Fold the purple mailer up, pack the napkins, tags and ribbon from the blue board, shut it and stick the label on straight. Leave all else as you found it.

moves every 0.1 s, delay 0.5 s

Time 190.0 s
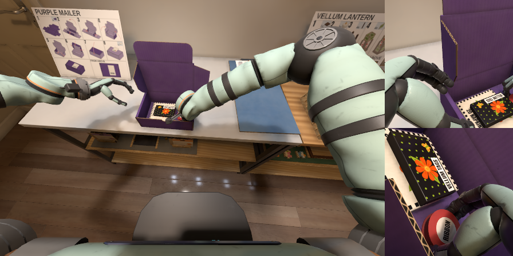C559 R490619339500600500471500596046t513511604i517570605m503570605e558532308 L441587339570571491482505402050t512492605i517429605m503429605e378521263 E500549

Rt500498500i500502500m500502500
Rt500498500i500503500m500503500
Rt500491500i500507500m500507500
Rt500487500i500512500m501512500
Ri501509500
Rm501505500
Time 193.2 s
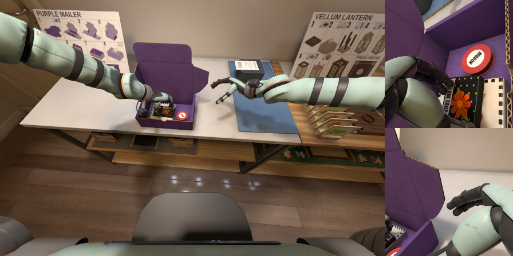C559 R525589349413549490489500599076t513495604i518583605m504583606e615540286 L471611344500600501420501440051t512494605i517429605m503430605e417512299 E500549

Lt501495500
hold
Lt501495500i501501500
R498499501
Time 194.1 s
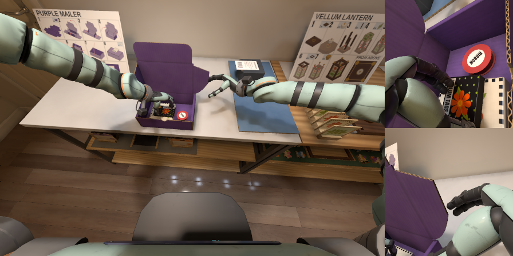C559 R519590354409540492491500600076t513495604i518583605m504583606e612548289 L472611344501600501420501440051t513493604i518429605m504430605e417512298 E500549

R496500489
R492502476500501499500 Lt500492500
R490503469500503499500e512547477 Lt501492500m499497501
R489504467501505498500e507550477
R482504471502508497500
R474502476503512497500
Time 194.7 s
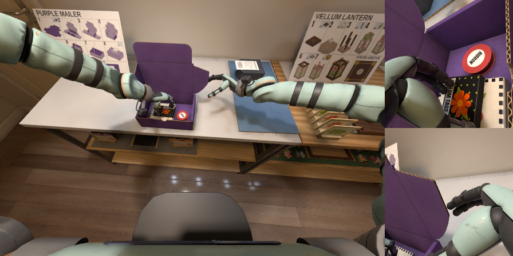C559 R518589354409540492491500600076t513495604i518583605m504583606e612548289 L472611344500600501420501440051t513493604i518429605m504430605e417512298 E500549

R470498484503515496500i500497501
R469494492504515495500i500495501
R468492500504515494500i501494502
R467490506503515493500i501494502 Li501503501
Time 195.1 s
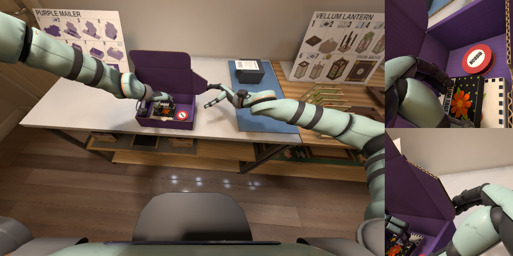C559 R513591339410544500499499600078t513495604i518586605m504585605e615572278 L471611343500600501420501440049t512492604i517429605m503430605e417511298 E500549

R467491513503514493500i502495502 Lm499497502
R468492519503512493500i502496501e449504520
R473495525502511493500e456496519 Li501503500
R480498528501510494500e463493517
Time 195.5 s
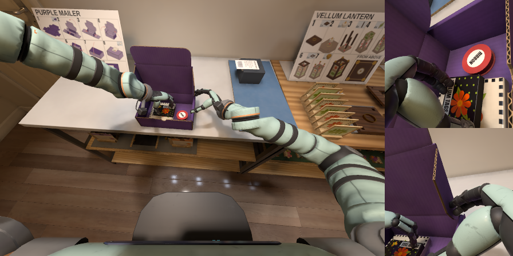C559 R501590336416550523522493597077t513495604i516585605m504583606e599591279 L472611343500600501420501440049t512492604i517429605m503430605e417511298 E500549

R488499520501506496500i501501499 Lt501496500m500497501
R495499508501502498500i501503499 Lt501497500i500503500
Ri500504499
Rm500502499 Lt501498500i499502499m500498501
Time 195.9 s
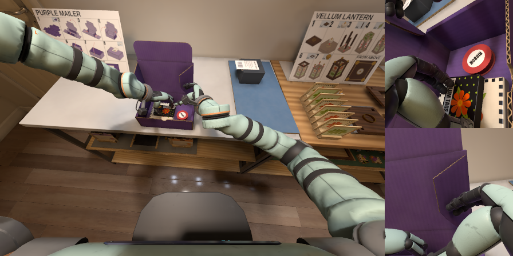C559 R491588344427556539538487591074t513495604i517580606m504583606e582595286 L472611344501600501420501440048t513490604i518429606m503429606e418512298 E500549

Ri499504499
Rm500501500 Lt501499500
Ri499504499 Li500499500
Ri499504499 Lt501500500i500498500
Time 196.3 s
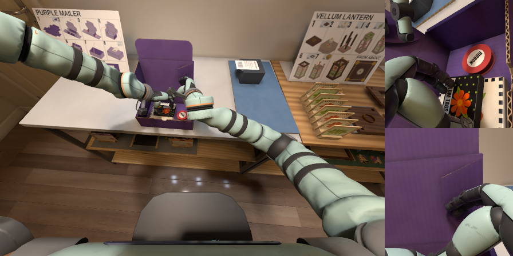C559 R487587350433559545545484588074t513495604i518580606m504582606e572593290 L472611344500600501420501440047t513489604i519430606m503429605e418511298 E500549

Lt501501500m500499501
Ri500504499 Li500498500
hold
R501499499 Lt501502501
R509500487499495502500i500504500 Li500499501
R519501471498489505500
R526501469496485504500e549495486 Lt500503501
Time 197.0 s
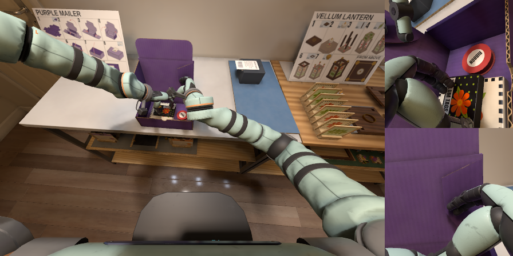C559 R487587350433559545545484588076t513495604i517582605m504584605e572593290 L472611344500600501420501440047t513490604i518431605m503429605e418511298 E500549

R528501476495484499500i500499500e552482492
R525501482495484495500i501501500e546474496
R522500485495484492500i500498500 Lt501504500i500499500
R521498487495485491500i500498500
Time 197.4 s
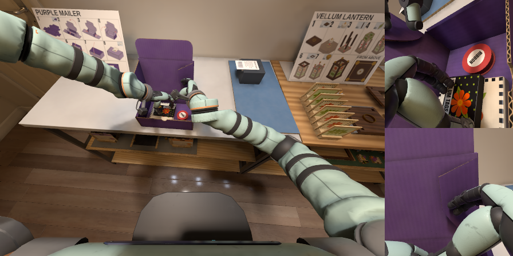C559 R491588344428557539538486591078t513495604i517587605m504584605e580595287 L472611344500600501420501440047t513490605i518430605m504429605e418511298 E500549

R519498488496485491500i500497500
R512498492497489494500 Lt500504500i500498500
Lt500505500
hold
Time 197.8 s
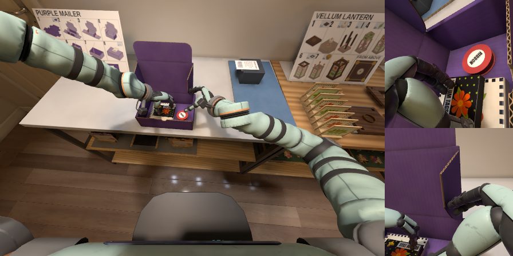C559 R502588334425564517515491598078t513495604i518586605m504584605e599585284 L472611344500600501420500440047t513490605i518431606m503430605e418511298 E500549

hold
Rt500505500i500495500m500496500 L498493498t500510499i501493499m500493501
R499499500500499498500t500511500i500489500m500490500 L496480496501500499500t501517498i501486499m500485500
R496500496501493492500t500512500i500487500m500488500 L488477490509500494500t500515499i500484499m500484499
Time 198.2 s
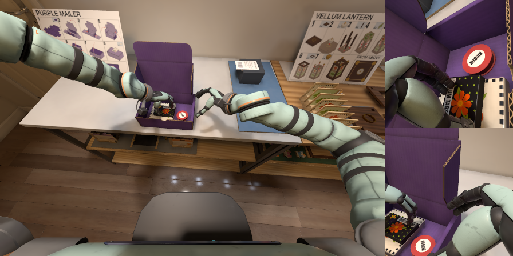C559 R507588330429570504500495600076t513495604i518583605m504584605e608576284 L472611344500600501420501440047t513490605i517431605m503430605e418511298 E500549

R492502491502487485500t500512500i500488500m500488500 L481481483516501489500t500514498i500489500m500484498
R488502491503485482500t500512500i500488500m500488500 L484477488520501488500t500514495i499485495m500485495e447516473
R487503493503485481500t500512500i500488500m500488500 L492470497522500488500t501515493i500485492m500485493e460517476
R487504496504485481500t500511500i500488500m500488500 L499467503522500489500t500517490i500482489m500486491e466517478
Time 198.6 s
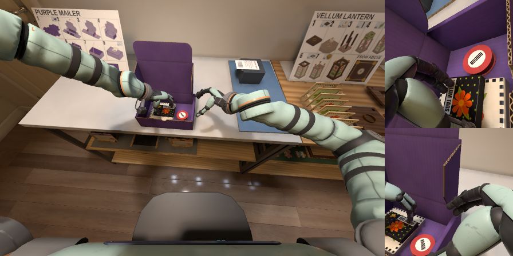C559 R507588330430571503499495600067t513499605i518579605m504580605e608575283 L471607342500600501420501440062t513499604i518424605m503424606e417508295 E500549

R486504498506485482500t500510500i500490500m500488500 L500464507522500489500t499514489i500484488m500487490e471519480
R483503500508486482500t500508500i500495500m500494500 L500463511523500489500t499509492m500490492e477518484
R480503501510486483500t500503500i500497500m500495500 L501462513524500490500
R478504502511486483500t500500499m500499500 L501461515524500490500t500502497
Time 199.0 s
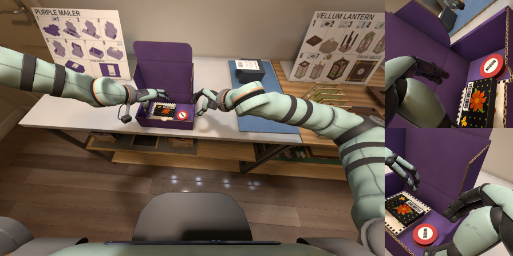C559 R504591327450587493477494597038t513514605i518563605m504565606e604566291 L466596340517594530422531445081t513516600i518406601m503404602e397512284 E500549

R479506504512487484500t500504499i500496499m500497499 L501460517523500490500
R482513508512489485500t500502500i500499500m500499500 L501459518523500491500t500501499e499510503
R486520512513491488500t500503499i500498499m500498499 L502461521522500492500e503508508
R493527515512495493500t500507498i500495499m500497499 L504475531514500495500e510508517
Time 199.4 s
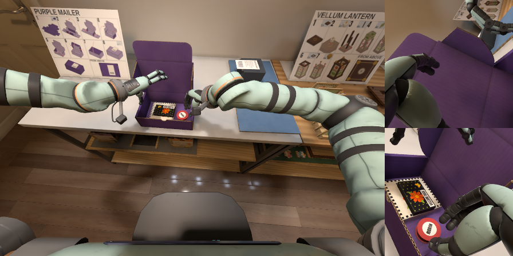C559 R498593327474597495457493590020t513523605i518555605m504555606e595561298 L466582344528578556428556458081t513530591i518391591m503392592e388517278 E500549

R499531516509498498500t499500500i500501500m500501500e496512498 L505490539506500498500e517508523
R502528512506500500500i500502501e498519494 L505503530e515509520
R502521507505500500500 L502510516
R501519504504500500500t500498501 L500507505
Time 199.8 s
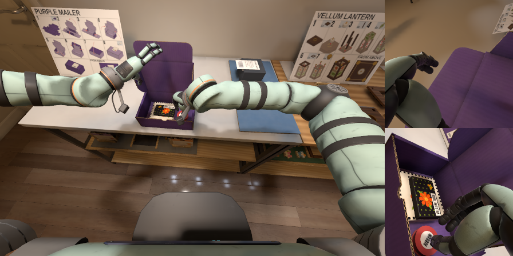C559 R489599332500599513437490577015t513525604i518552605m504553605e579559304 L467562354538547580438577484081t513531589i518390590m503390591e385523277 E500549

R501517502503500500500 L500501500
R502510501
hold
R502508502500501501500
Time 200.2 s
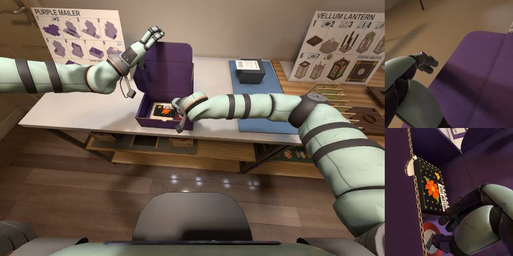C559 R489612338502597523435484575015t512526604i518553605m504553605e577567302 L469563367539542582439579488081t513531589i518390590m503390591e390526284 E500549

Rt502495502
Rt503495502
R501507502t503494502
Rt504493502
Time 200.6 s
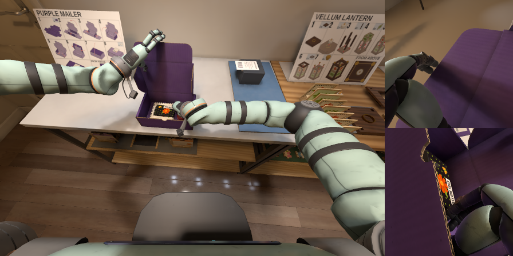C559 R489615340503597526435482574012t511529603i518553605m504554605e577570303 L469563368539542582439579489081t513531589i518390590m503390591e391527286 E500549

L500499502
Rt504493502
Rt504493502
Rt504492503
Rt505492503
Rt505491503
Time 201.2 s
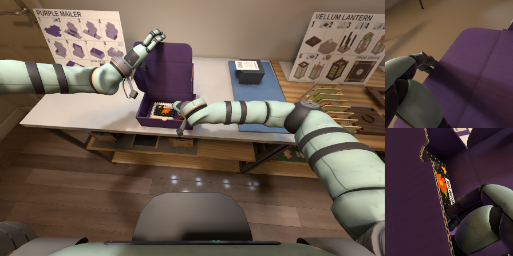C559 R489615340502597526436482574013t511528604i518553605m504554605e577570303 L469563369539542582439579488081t513531589i518390590m503390591e391527286 E500549

Rt505491502 L500503499
L501509496t499499500
Rt505490502 L502512493
L501511490t500499500
L500511488t501500500
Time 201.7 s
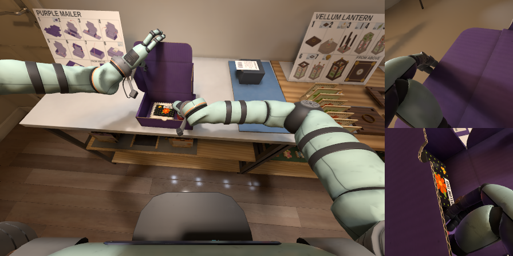C559 R489615340502597526436482574014t512527605i518553605m504554605e577570303 L468563369539542582439579488081t513532589i518390590m503390591e391527286 E500549

Rt506490501 L499510487i503506506
Rt506489501 L499510487i504509509e497501497
L499511487i504513512e497500497
Rt506488502 L499513487i505516514m501500500
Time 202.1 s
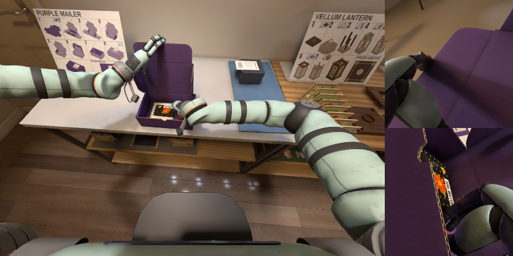C559 R489615340502597526436482574014t512527605i518553605m504554605e577570303 L469567366539541582440579488081t512531589i515385585m503390591e390530286 E500549

L499515488i505519516
R501508501t506487503 L499518491i508522517m502502501
L499521494i508525519m503503502
Rt507486503 L500521497i507525517m502502501
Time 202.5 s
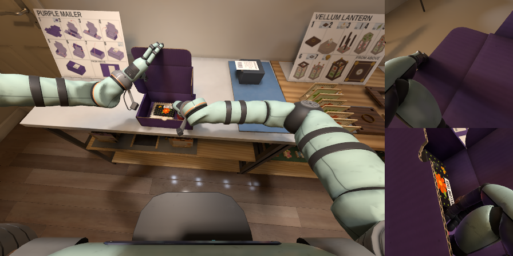C559 R489615340502597526436482574014t512527604i518553605m504554605e577570303 L468569359539541582441580489081t513531589i513380580m502388590e388530284 E500549

L500518499i504518510m500500501
L500514500i502511506m499500500
Li501507504
Li501503502
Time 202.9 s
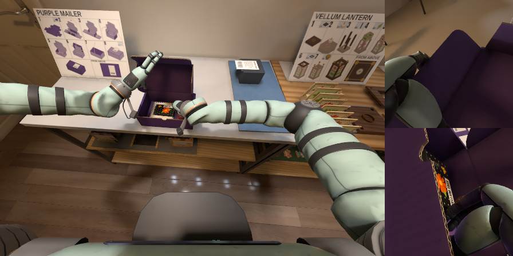C559 R489615340502596526436481574014t512527604i518553605m504554605e577570303 L468574354540541582441580489081t513531589i516386586m503389590e386532283 E500549

Rt506486502 Li501500500
Li500498499
L500503499494500501500i500496498e501493500
L499507495485500504500i499496497
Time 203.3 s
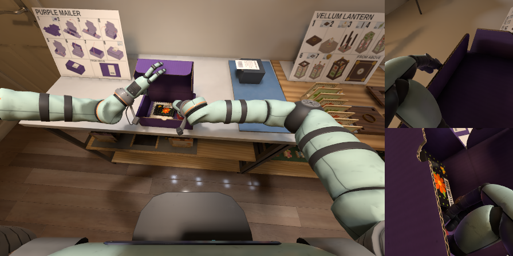C559 R489614340502597526436482574015t513526604i518553605m504554605e577570303 L468580353539541582440579489081t513531589i521401597m503390591e387536284 E500549

L499508494479501506500i499497498
L499507496476501506500i498499499
L500505499476500506500i499500500e504478499
Rt507486502 L500505501476501505500e507480501
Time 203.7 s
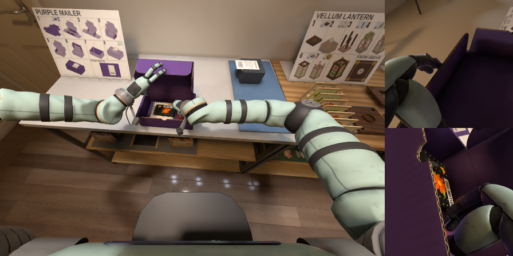C559 R489614340502597526436482574015t513526604i518553605m504554605e577570303 L467581352539544581440578486081t513531589i521396594m503390591e387535283 E500549

L500503502482501504500e504490501
L500502502491500503500i500501500
Li500500499m502505504
Li500499499m502507504
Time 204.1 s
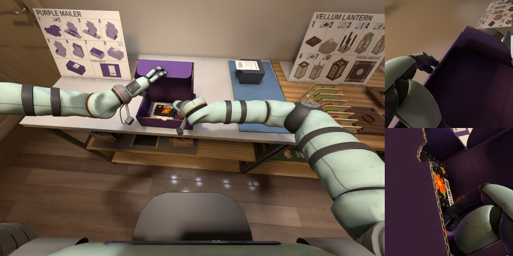C559 R489615340503597526436482574015t513526604i518553605m504554605e577570303 L467585350535571561434565462081t513531589i518390590m503388590e387526281 E500549

Rt507485502 Lm502508505
Lm502509506
L501501501m501509506
Lm501510506
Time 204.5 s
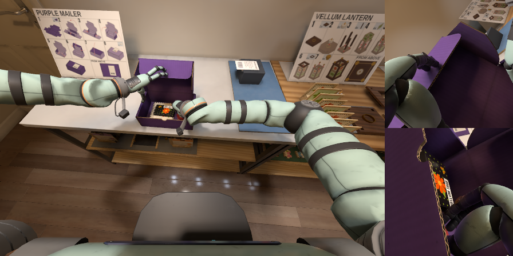C559 R489615340503597526436482574015t513526604i518553605m504554605e577570303 L466586350533581548432556453081t513531589i518391590m503385588e387524281 E500549

L500494496496499502500
Rt507486502 L500482487489498504500m500509505
L500472483485497507500
L499468486483496508500
L499471493484495507500m499502501
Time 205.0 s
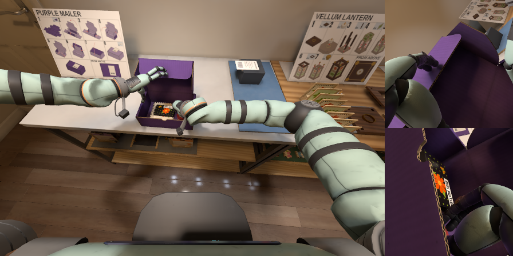C559 R489615340502597526436482574015t513526604i518553605m504554605e577570303 L466586350533581548432556453081t513531589i518390589m504387589e387524281 E500549

L500477499488496506500m499500500
L500482502491497505500m499499499
L502483501493498504500m499498499
L502482501492496504500m499496498e516482496
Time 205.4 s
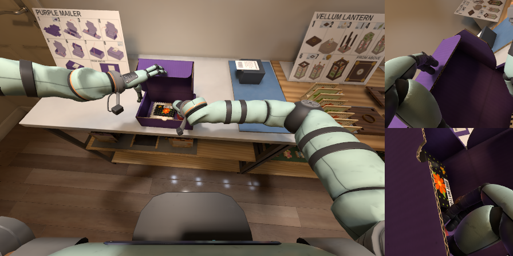C559 R489614340503597526436482574016t513525604i518553605m504554605e577570303 L466580344528588537430546445081t513531589i518390589m505393593e390511277 E500549

L501476503488494507500m500496498e516484496
Rt506487502 L501472505487493508500
L502481503492496504500m500498499
L501493501497499501500
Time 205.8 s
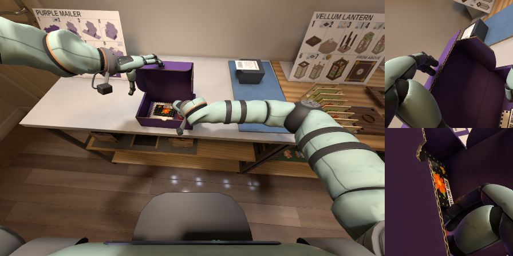C559 R489615340502597526436482574015t513526604i518553605m504554605e577570303 L465569342518596520431527433081t513531589i518390589m504394593e402491273 E500549

L500499500
hold
hold
hold
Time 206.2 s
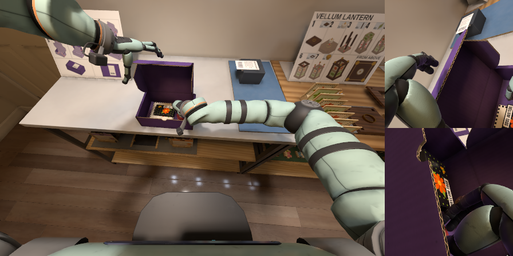C559 R489614340503597526436482574015t513526604i518553605m504554605e577570303 L465560342509599506434511426081t513531589i518390589m503390592e407486271 E500549

hold
hold
L501493502t500497504i500503503m500504503
L501487505t500491507i500509507m500510507
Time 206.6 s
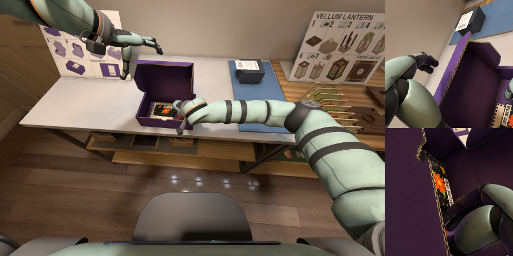C559 R489614340502597526436482574015t513526604i518553605m504554605e577570303 L466559342509600504435508425081t513531589i518390589m503389591e407485271 E500549

Rt505487503 L501490504t500488509i500511509m500512509
Li500512509m500512509
Li500512508m500512508
Rt505487502 Lt500497502i500513507m500513505
Lt500497502i500514505m500513503
L502499501500500499500t499496503i500513503m500512501
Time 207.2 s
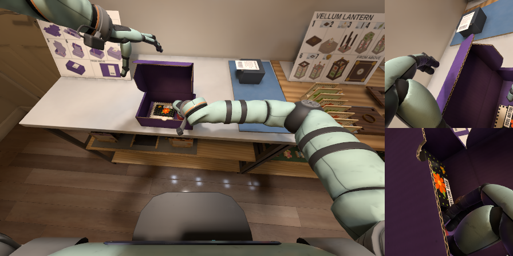C559 R489614340502597526436482574015t513526604i518553605m504554605e577570303 L466555343509600504435508425081t513526593i518395594m503395595e407485270 E500549

L509496502501501497500t500494504i500510501m500511501
L518491504503502493500t500493503i500510500m500513500
Rt504487502 L527486507505503489500t500490503i500504500m500505500e501505508
L533481509507504485500t500486502i500505500m500505500e501507510
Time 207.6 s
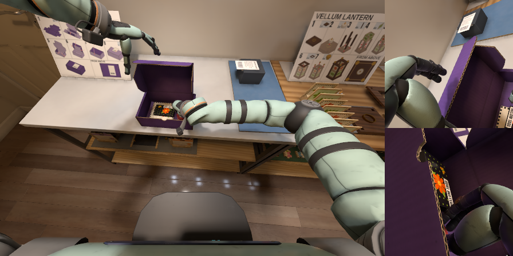C559 R489614340502597526436482574015t513526605i518553605m504554605e577570303 L466555344509600504435509425081t513518599i518409603m504410604e408485271 E500549

L538475511509503482500t500487501i500504500m500503500e499511513
Rt504487501 L539469515510500479500t500489500m500503500e498514515
L537464518511497477500t500492499e497517516
L532461520511494477500t500496501i500505500m500503500
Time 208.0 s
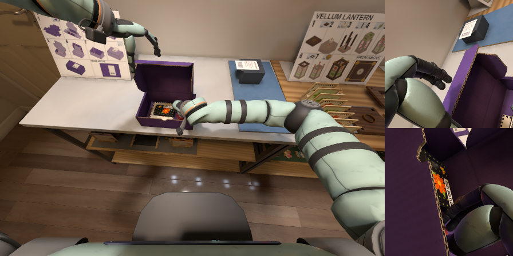C559 R489614340502597526436482574015t513526605i518553605m504554605e577570303 L470553345514599506434514426078t513513602i518422605m504422605e407486272 E500549

Rt503487502 L523459523509489477500t500499500i500501500m500501500e495523518
L512461525506485478500t500497500i500502500m500501500e494525518
L501469525501482482500t500490499i500505500m500502500e493527517
L492477524496480485500t499499500i500498500m500499500e493528516
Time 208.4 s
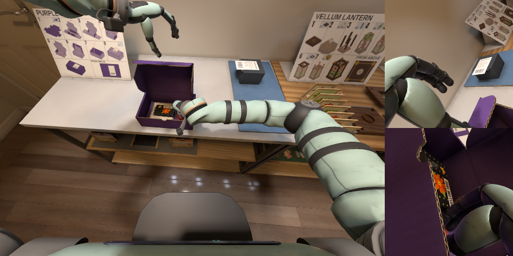C559 R489615340502597526436482574015t513526604i518553605m504554605e577570303 L487543350539591517439539431057t513498605i518428605m504428605e408489277 E500549

L485488521491481489500e493529515
L481499516486484493500e492529513
L480509509481487498500e494526511
L479521502477490504500e497521509
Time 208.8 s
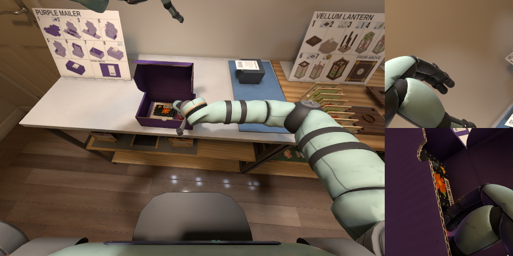C559 R489615340502597526436482574015t513526603i518553605m504554605e577570302 L498523362562569537471565429050t513493605i518430605m504430605e406499285 E500549

Rt504488503 L479533496475493511500e499518508
L481538490474496517500e503511507
L484537483474501519500e506507507
L487531478476506517500e506507507
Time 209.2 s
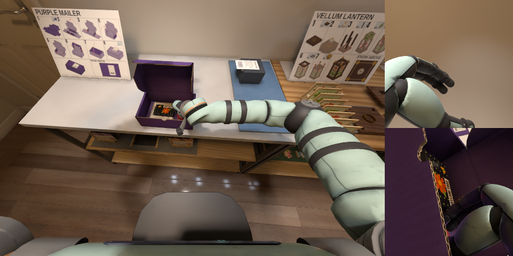C559 R489615340502597526436482574015t512526603i518553605m504554605e577570302 L491520370561567542500553415051t512492605i518429605m504429605e403511290 E500549

L488525478479509515500e505507506
L490519480483509514500e507503505
L492514484487507512500e506502505
L494509490491505509500
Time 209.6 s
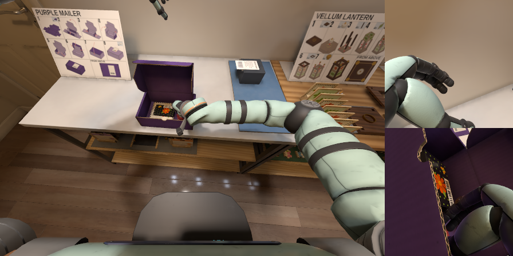C559 R489614340502597526436482574015t512526604i518553605m504554605e577570302 L481535366543589517502518402052t512493605i518428605m504429605e404516293 E500549

L497504495495503505500
hold
L500500500500500501500
hold
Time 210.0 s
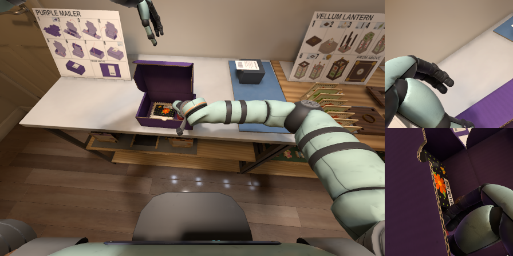C559 R489615340502597526436482574015t512526604i518553605m504554605e577570302 L476545356525596488490490401052t512493605i518428605m504429605e405518294 E500549

hold
L502509512496497500500
L503520523493495499500
L503528521494496499500
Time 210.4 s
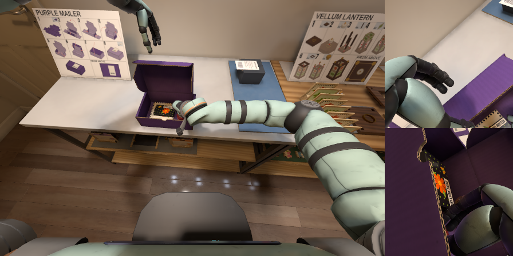C559 R489614340502597526436482574015t512526604i518553605m504554605e577570303 L474548353516596479486481403052t512493605i518428605m504429605e406518295 E500549

L502532513496498499500
Rt503487502 L500534505
L500533499500499500500
L499525490502499500500
